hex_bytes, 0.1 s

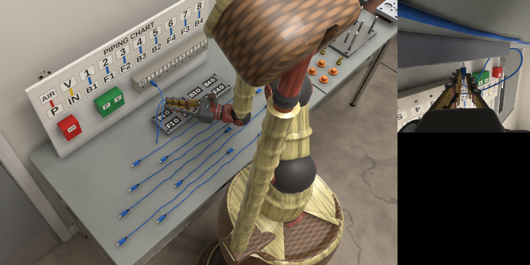R -83 1206 951, -98 4 20, -20 1 -98, 12. Base. Camera 1287, 2 83 56, 100 -2 0

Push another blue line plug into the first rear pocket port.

7FB800802800800800FF2800800800
